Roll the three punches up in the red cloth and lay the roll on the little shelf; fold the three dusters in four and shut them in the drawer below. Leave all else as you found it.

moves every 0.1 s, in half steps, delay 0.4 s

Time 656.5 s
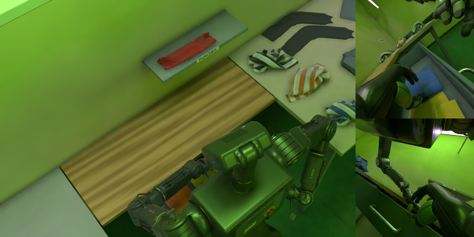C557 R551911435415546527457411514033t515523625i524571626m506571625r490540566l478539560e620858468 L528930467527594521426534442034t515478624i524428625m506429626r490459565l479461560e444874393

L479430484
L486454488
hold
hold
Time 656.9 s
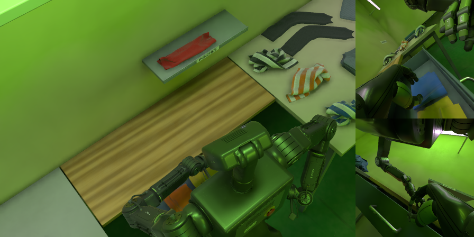C557 R551911435415546527457411514033t515523625i524571626m506571625r490540566l478539560e620858468 L525917465527594521426534442034t515478624i524428625m506429626r490460566l479461560e438871391

hold
hold
hold
Lt504498501i500496501m500499500
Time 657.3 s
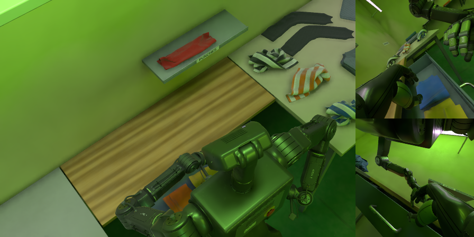C557 R551911435415546527457411514033t515523625i524571626m506571625r490540566l478539560e620858468 L523910463527594521426534442034t515478624i524428625m506429626r490460566l479461560e436869390

Lt527486498i501480500m500488502r500501504l500500501
Lt547465486i503455491m500465503r498491534l500500514
Lt546447469i503442477m499438490r493450554l493478540
Lt520440457i501455476m498441481r493406532l483435536
Lt494451463i500477484m498458476r494407495l479424511
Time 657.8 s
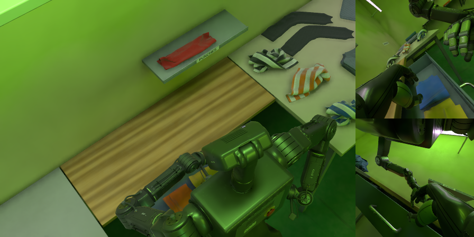C557 R551911435415546527456411514033t515523625i524571626m506571625r490540566l478539560e620858468 L523910463527594521426534442036t524474625i524421626m506425626r490461567l479461560e436869390

Lt485470477i500491491l487445488
Lt494490491i499500500m500494494l497482490
Lt497506505i493521517m499521514r501504504l500497498
Lt494522513i490554528m499569519r502545521l502515509
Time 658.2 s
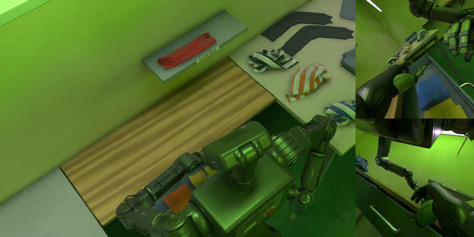C557 R551911435415546527456411514033t515523625i524571626m506571625r490540566l478539560e620858468 L523910463527594521426534442034t568408582i526362602m505356611r483374613l463403603e436869390

Lt483535513i493580521m501598486r506589504l511556508
Lt471543503i498569506m503578457r507587464l517573479
Lt471537494i501539497m502535457r505551447l514555461
Lt482523496i501512497r502514463l509518465
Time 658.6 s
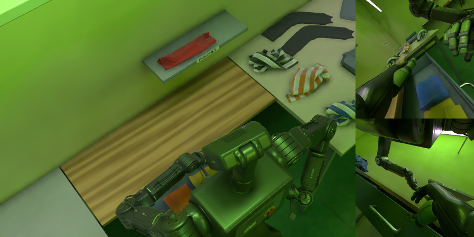C557 R551911435415546527456411514033t515523625i524571626m506571625r490540566l478539560e620858468 L523910463527594521426534442010t557406582i519383619m503379622r483372611l460388595e436869390

Lt492510497i500503499m500502493l503502486
Lt495502497i500503499m500500495l501500494
L499504497t497501498r500500499l500500496
L501514494495502502500
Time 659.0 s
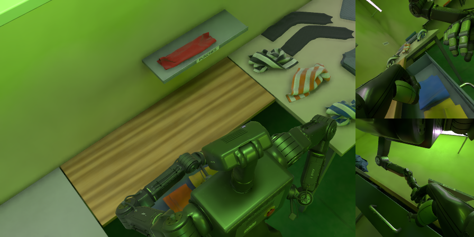C557 R551911435415546527456411514033t515523625i524571626m506571625r490540566l478539560e620858468 L523910463527594521426534442000t527453585i517449626m506456579r490459570l477461566e436869390

L506526490491502504500t499500498
L507536488489500503500
L508542486488500505500
L506544490486500504500
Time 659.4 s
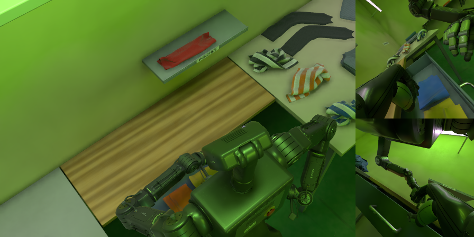C557 R551911435415546527456411514033t515523625i524571626m506571625r490540566l478539560e620858468 L523911463527594519425533442000t522456582i517452624m506456575r490460566l478461560e436869390

L507542492486500504500
L504544493486500504500
L503544495491502504500
L503544495
